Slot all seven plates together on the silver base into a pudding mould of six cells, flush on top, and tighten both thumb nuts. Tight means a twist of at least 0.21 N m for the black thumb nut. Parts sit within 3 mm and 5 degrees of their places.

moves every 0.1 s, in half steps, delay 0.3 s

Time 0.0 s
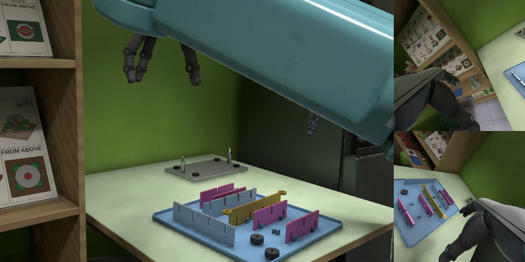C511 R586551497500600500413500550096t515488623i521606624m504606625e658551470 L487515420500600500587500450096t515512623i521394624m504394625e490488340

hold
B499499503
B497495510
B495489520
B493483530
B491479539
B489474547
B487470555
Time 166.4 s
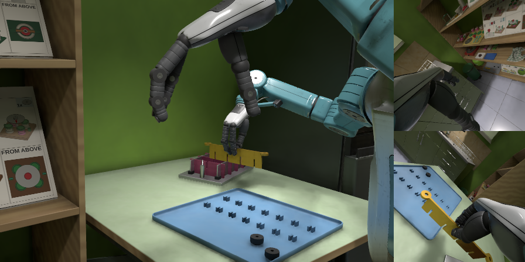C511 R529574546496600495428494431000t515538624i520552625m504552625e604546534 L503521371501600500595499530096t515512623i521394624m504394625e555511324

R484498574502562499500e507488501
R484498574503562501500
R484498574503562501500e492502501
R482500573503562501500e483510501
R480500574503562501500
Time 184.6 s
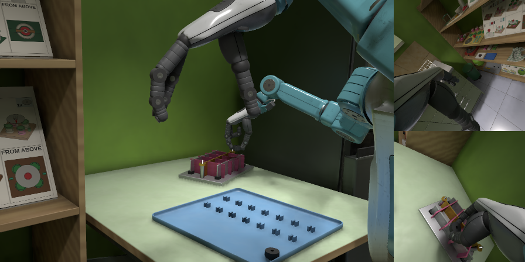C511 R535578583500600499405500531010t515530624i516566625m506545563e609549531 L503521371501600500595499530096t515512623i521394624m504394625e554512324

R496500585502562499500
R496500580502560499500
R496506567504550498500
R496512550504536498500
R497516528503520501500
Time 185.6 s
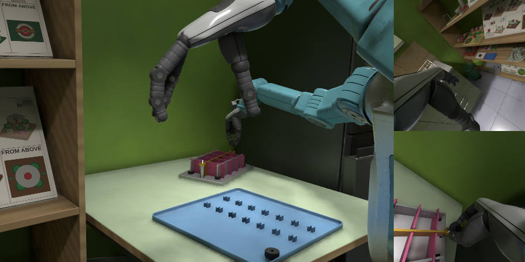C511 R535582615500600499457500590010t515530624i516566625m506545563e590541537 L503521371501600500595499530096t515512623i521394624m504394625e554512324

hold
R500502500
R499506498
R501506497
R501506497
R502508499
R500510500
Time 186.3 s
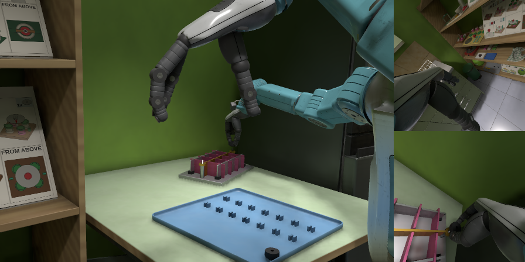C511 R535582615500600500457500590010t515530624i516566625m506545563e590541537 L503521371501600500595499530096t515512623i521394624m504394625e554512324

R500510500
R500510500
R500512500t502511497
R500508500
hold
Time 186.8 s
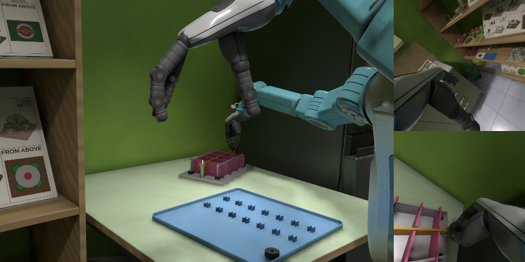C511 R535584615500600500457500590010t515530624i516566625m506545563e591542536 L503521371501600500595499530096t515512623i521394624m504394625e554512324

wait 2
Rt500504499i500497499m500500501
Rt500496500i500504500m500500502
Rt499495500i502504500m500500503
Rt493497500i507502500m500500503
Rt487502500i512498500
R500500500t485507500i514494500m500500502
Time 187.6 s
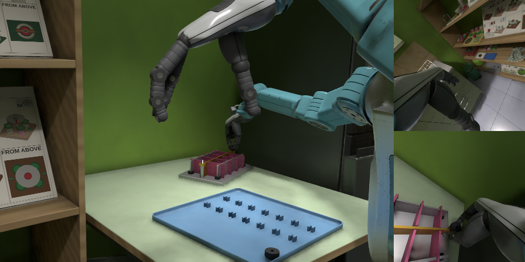C511 R535586615500600500457500590012t515529624i515568625m506545564e591543536 L503521371501600500595499530096t515512623i521394624m504394625e555512324

Rt490508500i510493500
Rt498509500i503492500m500500502
Rt505510499i497491498
Rt508510499i494490498
Rt508505499i495493498
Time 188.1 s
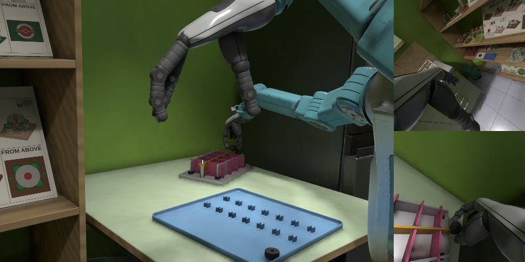C511 R535586615500600500457500590010t501530624i530566626m506544567e591543536 L503521371501600500595499530096t515512623i521394624m504394625e555512324

Ri495494498
Rt509504499i495494498m500500501
R500500500t510504499i494495498
Rt511505498i493495497
Rt511506498i492494497
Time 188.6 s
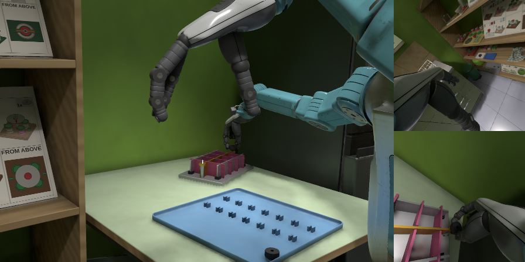C511 R535586615500600500457500590002t503536624i529561626m506544569e591543536 L503521371501600500595499530096t515512623i521394624m504394625e554512324

Rt511507497i493493497
Rt509508498i494492498
Rt508509497i497491498
Rt504499500i498501500
Rt503496500i499503500
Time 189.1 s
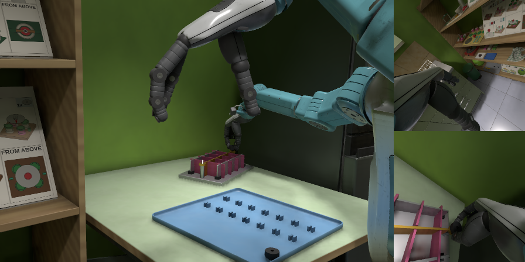C511 R535586615500600500457500590009t511531624i519566626m506544570e591543536 L503521371501600500595499530096t515512623i521394624m504394625e554512324

Rt501496500i499504500
Rt496497500i504503500
Rt488501500i510500500
Rt484505500i515495500
Rt485508500i513492500
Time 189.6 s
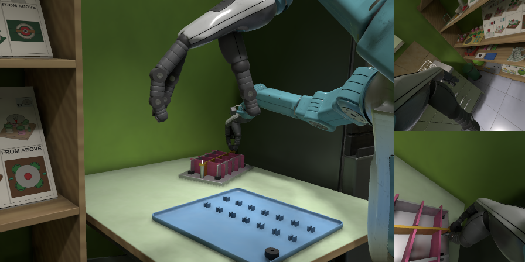C511 R535586615500600500457500590015t517527624i515569626m506545570e591543536 L503521371501600500595499530096t515512623i521394624m504394625e554512324

Rt493508499i506492499
Rt502510499i499491498
Rt508510499i495490498
Rt509506500i495492499
Ri495493499
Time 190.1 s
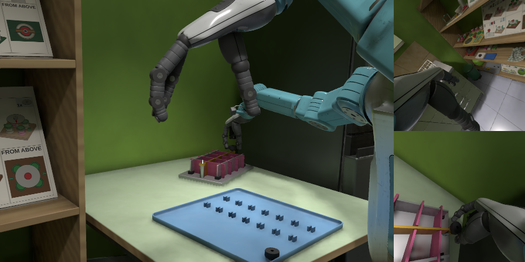C511 R535586615500600500457500590006t499532624i531563626m506545570e591543536 L503521371501600500595499530096t515512623i521394624m504394625e554512324

Rt508505499i495494498
Rt509505498i494494497
Rt511505498i494494497
Rt512506498i493494497
Rt512507498i493493498
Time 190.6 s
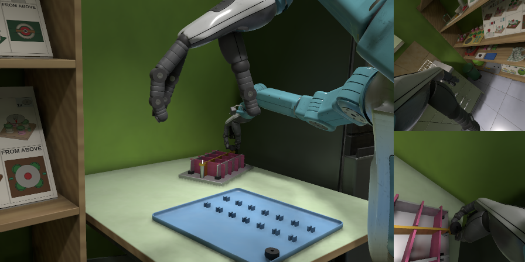C511 R535586615500600500457500590003t502535624i528561626m506545570e591543536 L503521371501600500595499530096t515512623i521394624m504394625e554512324

Rt511508498i493492498
Rt510509497
Rt506500499i497499499
Rt504498499i498502499
Rt503496500i499504500
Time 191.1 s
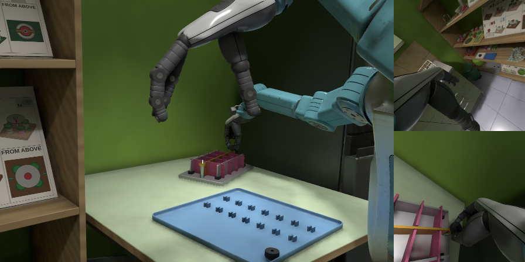C511 R535586615500600500457500590010t511530624i518567626m506545570e591543536 L503521371501600500595499530096t515512623i521394624m504394625e554512324

Rt498497500i501503500
Rt491499500i508501500
Rt485504500i514496500
Rt484507500i515493500
Rt490508500i509492500
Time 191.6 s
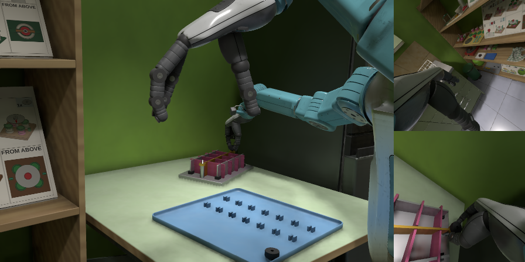C511 R535586615500600500457500590015t517527624i515570626m506545570e591543536 L503521371501600500595499530096t515512623i521394624m504394625e555512324

Rt499509500i502492499
Rt506510499i496490498
Rt508510499i494490498
Rt508506499i494493498
Rt508505499
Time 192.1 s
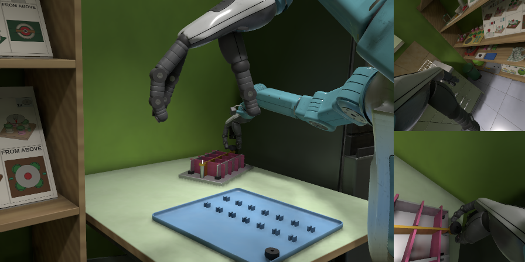C511 R535586615500600500457500590005t499534624i531562626m506545570e591543536 L503521371501600500595499530096t515512623i521394624m504394625e554512324

Rt509505499i494494497
Rt511505498i494494497
Rt512506498i493494497
Rt512507498i493493498
Rt510508498i493492498
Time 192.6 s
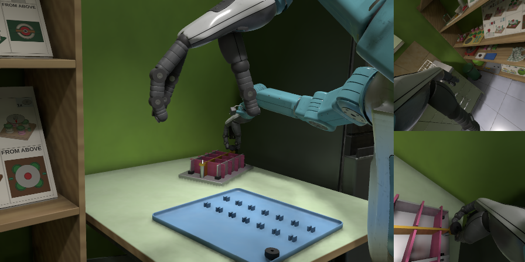C511 R535586615500600500457500590005t503534624i527563626m506545570e591543536 L503521371501600500595499530096t515512623i521394624m504394625e554512324

Rt509509497
Ri497490497
Rt503499499i498501499
Rt502496500i499504500
Rt500496500
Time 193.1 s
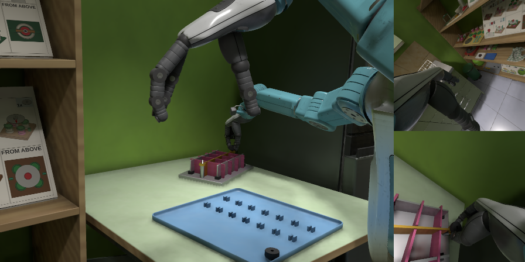C511 R535586615500600500457500590010t514530625i517567626m506545570e591543536 L503521371501600500595499530096t515512623i521394624m504394625e554512324

Rt494497500i505502500
Rt487501500i511498500
Rt483506500i515494500
Rt487508500i512492500
Rt495509499i505492499
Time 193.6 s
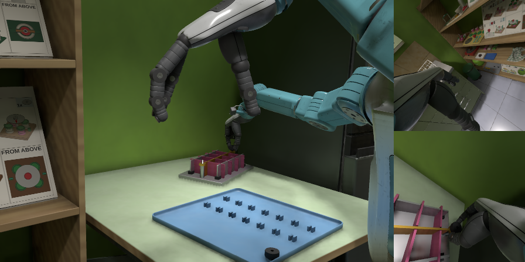C511 R535586615500600500457500590016t516526624i516570626m506545570e591543536 L503521371501600500595499530096t515512623i521394624m504394625e555512324

Rt504510499i498491498
Rt508510499i495490498
Rt508506500i495493499
Rt508505500
Rt509504499i495495498
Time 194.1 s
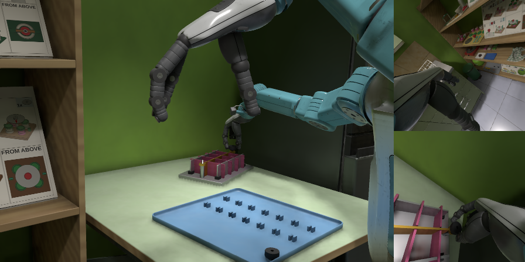C511 R535586615500600500457500590002t500536624i531561625m506545570e591543536 L503521371501600500595499530096t515512623i521394624m504394625e554512324

R500502500t510504498i494495497
Rt511505498i493495497
Rt511506498i493494497
Rt511507498i493493498
Rt510508498i493492498
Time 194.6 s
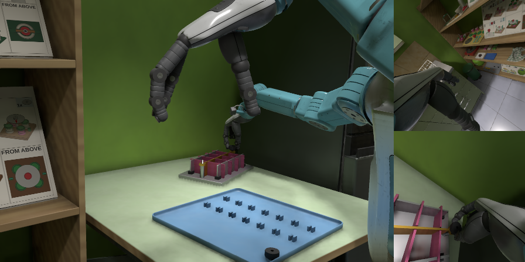C511 R535586615500600500457500590004t504534624i527562626m506545570e591543536 L503521371501600500595499530096t515512623i521394624m504394625e554512324

Rt509509497
Rt505500500i497500500
Rt503497500i499503500
Rt502496500i500504500
Rt497497499i503503499
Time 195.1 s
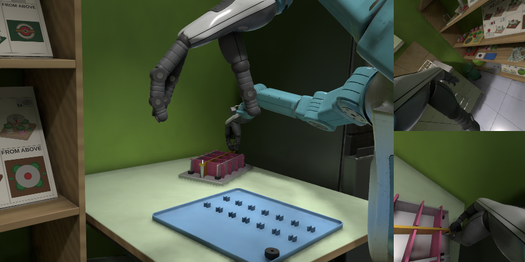C511 R535586615500600500457500590010t515530624i515566626m506545570e591543536 L503521371501600500595499530096t515512623i521394624m504394625e555512324

Rt490499500i509500500
Rt484504500i514496500
Rt484507500i514493500
Rt492509499i508492499
Rt500509499i500491499
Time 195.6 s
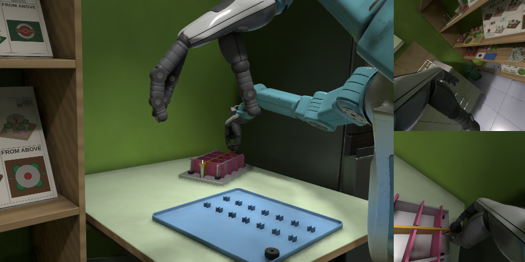C511 R535586615500600500457500590016t513526624i518570625m506545570e591543536 L503521371501600500595499530096t515512623i521394624m504394625e555512324

Rt507510499i495490498
Rt507509499i494491498
Rt508506500i495493498
Rt508505499i495494498
Rt510505499i495495498
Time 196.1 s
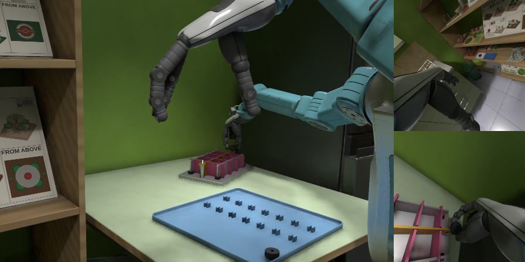C511 R535586615500600500457500590002t501536624i530561625m506545570e591543536 L503521371501600500595499530096t515512623i521394624m504394625e554512324

Rt511505499i494495498
Rt511505498i493494497
Rt512506497i493493497
Rt511508497i493492497
Rt510509498i495491498
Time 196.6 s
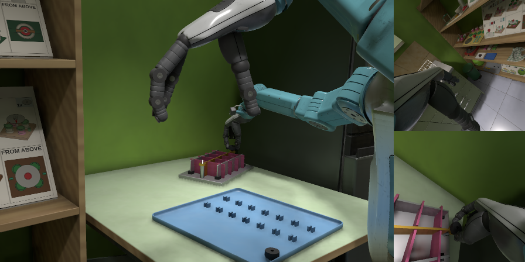C511 R535586615500600500457500590006t504533624i525563626m506545570e591543536 L503521371501600500595499530096t515512623i521394624m504394625e554512324

Rt508510498
Rt504499500i499501500
Rt502496500i499504500
Rt500496499i501504499
Rt493498500i506502500
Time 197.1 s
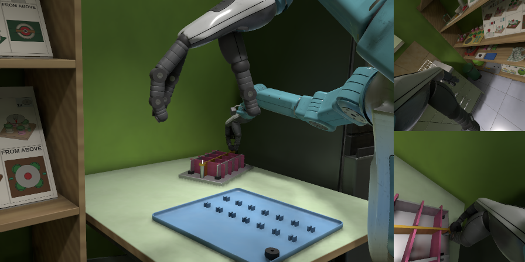C511 R535586615500600500457500590011t515529624i515567626m506544570e591543536 L503521371501600500595499530096t515512623i521394624m504394625e554512324

Rt487503500i513497500
Rt484507500i515493500
Rt489509500i511492500
Rt497509499i503492499
Rt504510499i496491498
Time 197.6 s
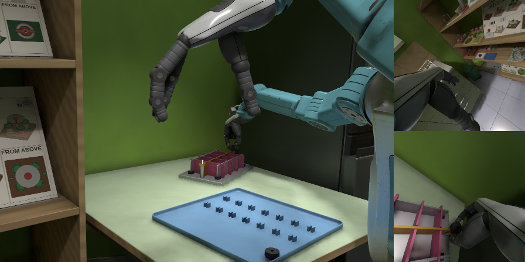C511 R535586615500600500457500590017t513526624i519571626m506545570e591543536 L503521371501600500595499530096t515512623i521394624m504394625e555512324

Rt507510499i494490498
Rt508506500i495493499
Rt508506499i495493498
Rt510505499i495494498
Rt510505498i494494497
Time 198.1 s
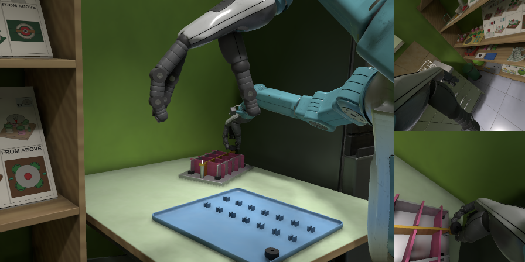C511 R535586615500600500457500590002t501535624i529561626m506545570e591543536 L503521371501600500595499530096t515512623i521394624m504394625e555512324

Rt511506498i493494497
Rt512507498i493493497
Rt511508497i493492497
Rt509509497i494491497
Rt508510497i497490498
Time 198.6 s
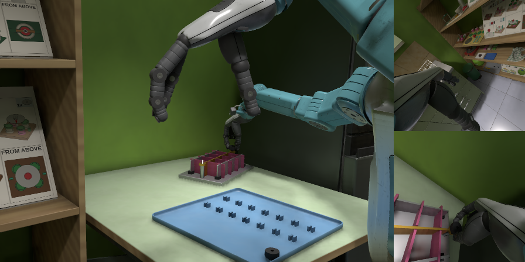C511 R535586615500600500457500590008t508531624i523565626m506545570e591543536 L503521371501600500595499530096t515512623i521394624m504394625e554512324

Rt503499500i498500500
Rt502496500i499503500
Rt501496500i499504500
Rt496497500i504503500
Rt488501500i510500500
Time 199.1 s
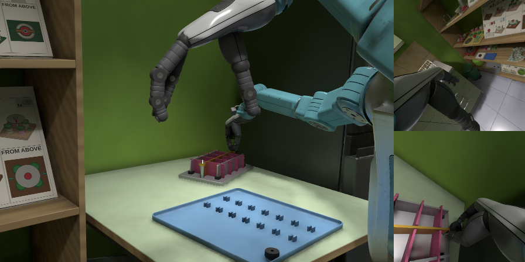C511 R535586615500600500457500590012t516529624i515568626m506544570e591543536 L503521371501600500595499530096t515512623i521394624m504394625e554512324

Rt484505500i515495500
Rt485508500i513492500
Rt493508499i506492499
Rt502510499i499491498
Rt508510499i495490498
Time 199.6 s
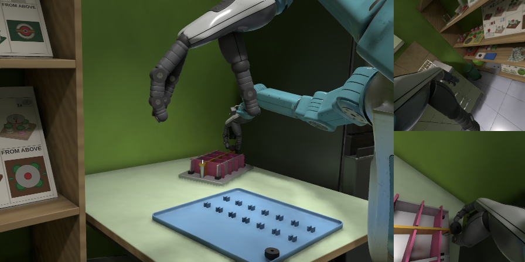C511 R535586615500600500457500590012t504529625i527568626m506545570e591543536 L503521371501600500595499530096t515512623i521394624m504394625e555512324

Rt509506500i495493499
hold
Rt508504499i495494498
Rt509505498i494494497
Rt510505498i493495497
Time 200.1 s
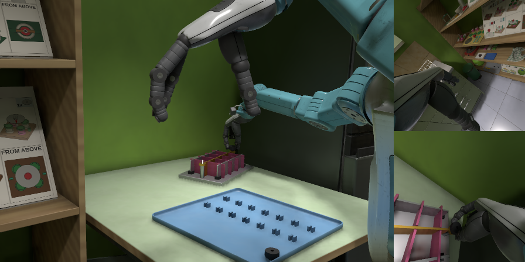C511 R535586615500600500457500590001t502536624i529561626m506545570e591543536 L503521371501600500595499530096t515512623i521394624m504394625e554512324

Rt511506498i493494497
Rt511507498i493493498
Rt511508498i494492498
Rt509509497
Rt505500500i497500500
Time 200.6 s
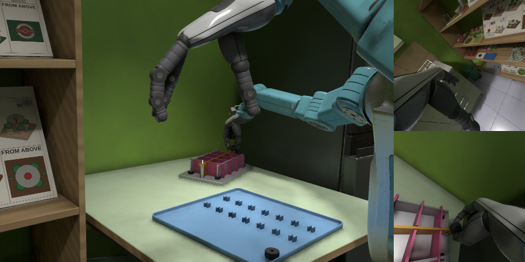C511 R535586615500600500457500590008t508532624i521565626m506545570e591543536 L503521371501600500595499530096t515512623i521394624m504394625e554512324

Rt503497500i498502500
Rt502496500i499504500
Rt499497499i502503499
Rt492499499i508501499
Rt485503500i513497500
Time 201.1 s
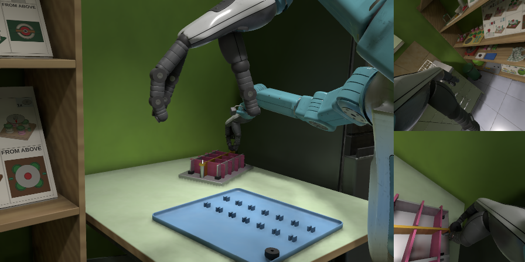C511 R535586615500600500457500590013t516528625i515568626m506545570e591543536 L503521371501600500595499530096t515512623i521394624m504394625e554512324

Rt484507500i515494500
Rt490508500i510492500
Rt499509499i502491499
Rt505510499i495490498
Rt508510499i494490498
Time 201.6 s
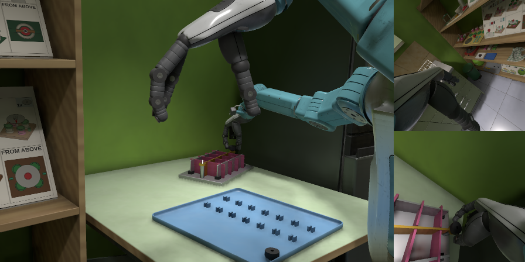C511 R535586615500600500457500590012t503529624i528567626m506545570e591543536 L503521371501600500595499530096t515512623i521394624m504394625e554512324

Rt508506500i495494499
Rt508505499i495494498
Rt509505499i494495498
Rt510505498i494495497
Rt511505498i493494497
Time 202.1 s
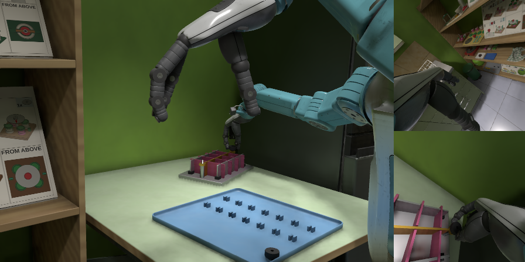C511 R535586615500600500457500590002t502536624i529561626m506545570e591543536 L503521371501600500595499530096t515512623i521394624m504394625e554512324

Rt512506498i493493498
Rt511508498i493492498
Rt510509497
Rt508510497
Rt504499499i498501499
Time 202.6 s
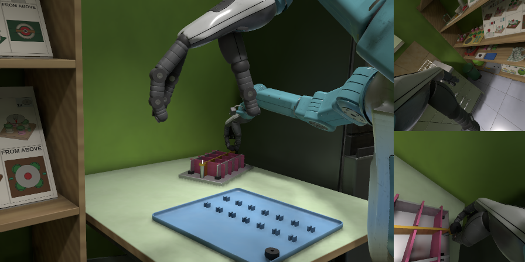C511 R535586615500600500457500590009t509531624i521565626m506545570e591543536 L503521371501600500595499530096t515512623i521394624m504394625e554512324

Rt502496500i498504500
Ri499504500
Rt494498500i505502500
Rt487502500i512498500
Rt483506500i515494500
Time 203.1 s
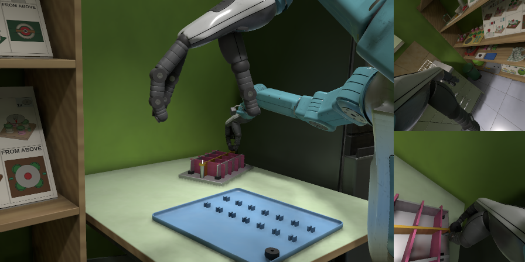C511 R535586615500600500457500590014t517527624i515569626m506545570e591543536 L503521371501600500595499530096t515512623i521394624m504394625e554512324

Rt487508500i512492500
Rt496508499i505492499
Rt504510499i498491498
Rt508510499i495490498
Rt508506500i494493498
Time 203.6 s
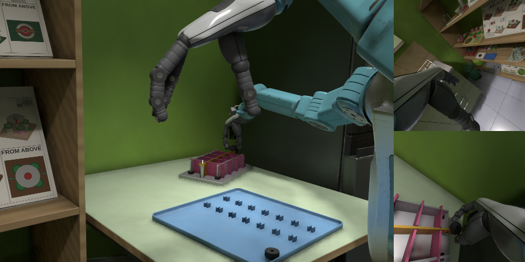C511 R535586615500600500457500590009t500530625i530565626m506545570e591543536 L503521371501600500595499530096t515512623i521394624m504394625e554512324

Rt508506499
R500502500t509505499i495494498
Rt510505499i494494498
Rt511505498i493494497
Rt512506498i493494497
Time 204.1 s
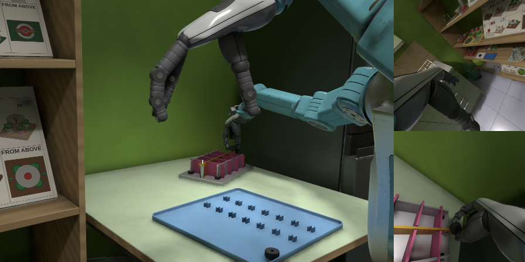C511 R535586615500600500457500590003t502535624i528562626m506545570e591543536 L503521371501600500595499530096t515512623i521394624m504394625e555512324

Rt512507497i493493497
Rt511509498i494491498
Rt510510498
Rt505500500i497499500
Rt504497499i499502499
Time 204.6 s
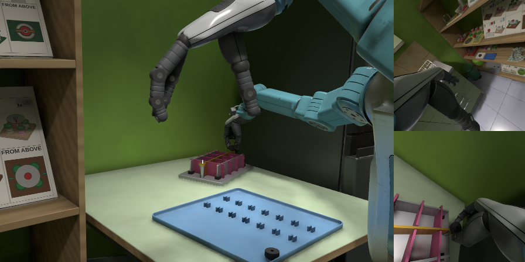C511 R535586615500600500457500590011t511530624i519567626m506545570e591543536 L503521371501600500595499530096t515512623i521394624m504394625e554512324

Rt502496499i499503499
Rt498497500i503502500
Rt490500500i509500500
Rt484504500i514496500
Rt484508500i514493500
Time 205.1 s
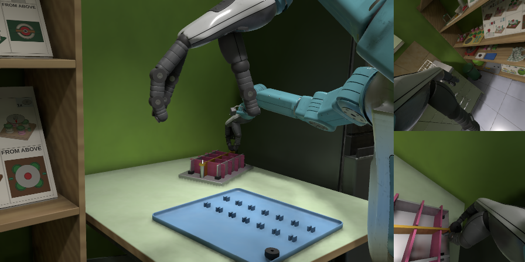C511 R535586615500600500457500590015t517527624i515569625m506545570e591543536 L503521371501600500595499530096t515512623i521394624m504394625e555512324

Rt492509500i508492500
Rt501510500i501491499
Rt507510499i495490498
Rt507509499i494491498
Rt508505499i495494498
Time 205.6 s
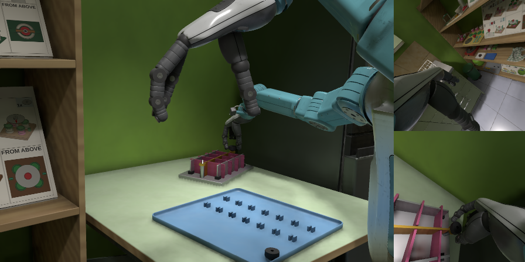C511 R535586615500600500457500590007t499532624i531564626m506545570e591543536 L503521371501600500595499530096t515512623i521394624m504394625e555512324

Rt509505499i495494498
Rt510505499i495495498
Rt510505498i494494497
Rt511506498i493494497
Rt511507497i493493497
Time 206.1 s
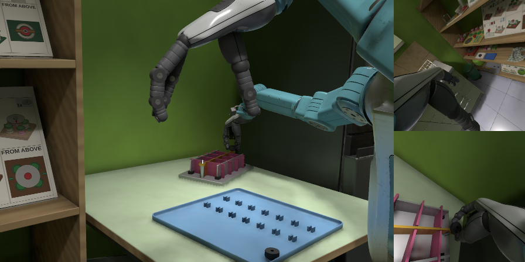C511 R535586615500600500457500590004t503534624i527562626m506545570e591543536 L503521371501600500595499530096t515512623i521394624m504394625e554512324

Rt510508498i493492498
Rt509509497
hold
Rt503498500i498502500
Rt502495500i499504500
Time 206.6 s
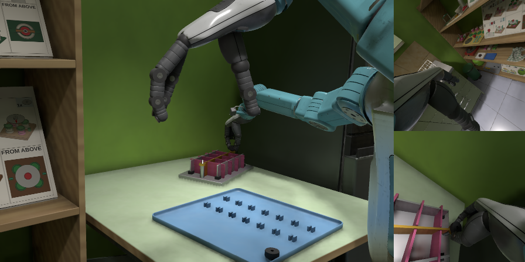C511 R535587615500600500457500590010t513530624i517566626m506545570e591543536 L503521371501600500595499530096t515512623i521394624m504394625e554512324

Rt499496500i500504500
Rt493498500i506502500
Rt486502500i512498500
Rt484507500i515494500
Rt489508499i511492499
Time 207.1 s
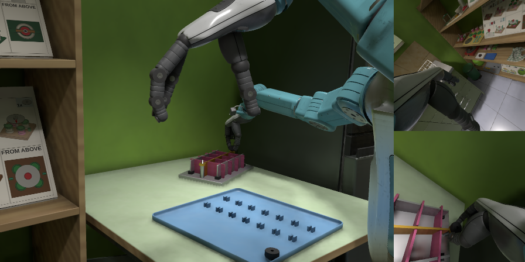C511 R535586615500600500457500590016t516526624i515570626m506545570e591543536 L503521371501600500595499530096t515512623i521394624m504394625e555512324

Rt497509499i504492499
Rt504510499i497491498
Rt507510499i494490498
Rt508506500i495493499
Ri495494498
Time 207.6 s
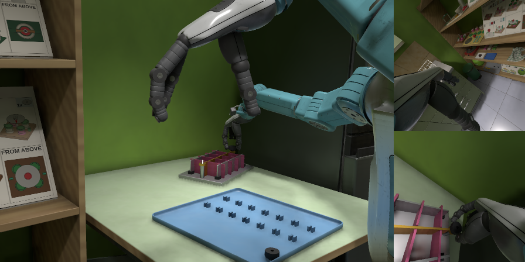C511 R535586615500600500457500590003t500535624i531561625m506545570e591543536 L503521371501600500595499530096t515512623i521394624m504394625e554512324

Rt509504499i495495498
Rt510504498i494495497
Rt511505498i493495497
Rt511506498i493494498
Rt511507498i493493498
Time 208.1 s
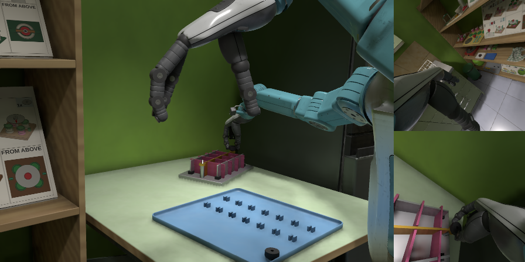C511 R535586615500600500457500590004t503534624i527562626m506545570e591543536 L503521371501600500595499530096t515512623i521394624m504394625e555512324

Rt510509498
Rt509509497
Rt505499500i498500500
Rt503496500i498504500
hold
